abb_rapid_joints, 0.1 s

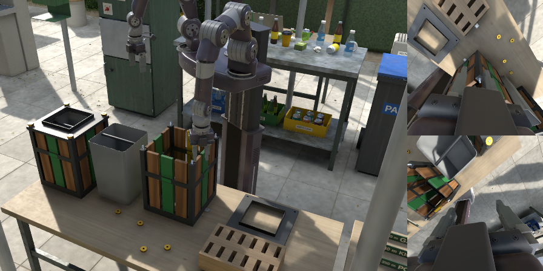R joints 22 8 18 132 0 22 -21, 302 -285 617, 0 0 -100, 0 -100 0, 94. L joints 20 24 66 84 1 7 43, 336 285 420, 0 0 -100, 89 -45 0, 37. Torso joints 972. Base. Camera 1135 1355 1323, -52 -68 -51, -80 59 2
T_ROB_R: MoveAbsJ [21.5,8.5,18.0,131.6,-0.1,22.1,-21.4], vmax, fine, tool0;
T_ROB_R: g_MoveTo 94.0;
T_ROB_L: MoveAbsJ [19.6,23.8,65.6,83.8,0.7,6.6,43.2], vmax, fine, tool0;
T_ROB_L: g_MoveTo 37.3;
Set_torso [972.4];
Set_base [0.0,0.0,0.0];

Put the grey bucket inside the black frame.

T_ROB_R: MoveAbsJ [21.6,8.0,18.0,132.0,0.0,21.9,-21.6], vmax, fine, tool0;
T_ROB_L: MoveAbsJ [19.7,23.5,65.7,84.1,0.7,6.3,43.0], vmax, fine, tool0;
Set_base [27.9,-13.8,5.0];
